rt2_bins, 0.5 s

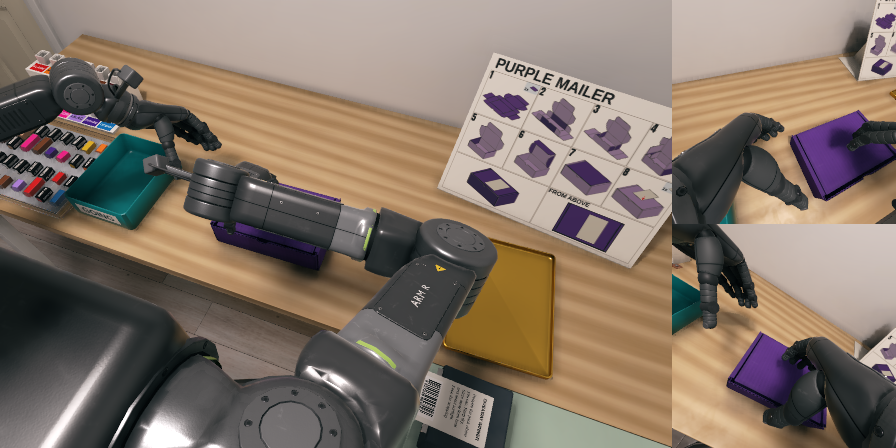R 384 47 142, 0 17 -99, 100 2 0, 80, tips 15 0 124, 22 93 125, 4 96 125, -12 94 122, -27 94 107. L 454 177 153, -23 -56 -80, -97 8 22, 96, tips 15 10 124, 21 -104 125, 4 -104 125, -13 -104 122, -28 -103 103. Base. Camera 9 -253 754, 54 18 -83, 33 -94 2

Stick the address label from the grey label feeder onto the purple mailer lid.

0 127 128 131 128 128 128 46 128 128 128 128 128 128 128 128 128 128 128 128 128 128 128 128 128 129 128 128 128 0 128 128 128 128 128 128 128 128 128 128 128 128 128 128 128 128 128 128
